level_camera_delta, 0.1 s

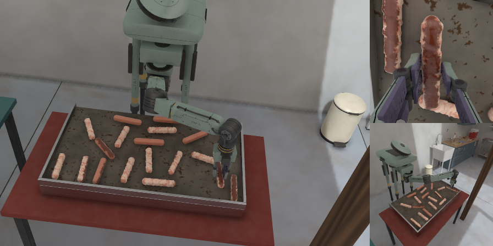R 252 1212 1026, -1 100 0, -100 -1 -7, 28. Base. Camera 1284, 6 68 73, 100 -9 0

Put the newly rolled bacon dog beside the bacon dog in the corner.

R503504500500514500498 B500500500
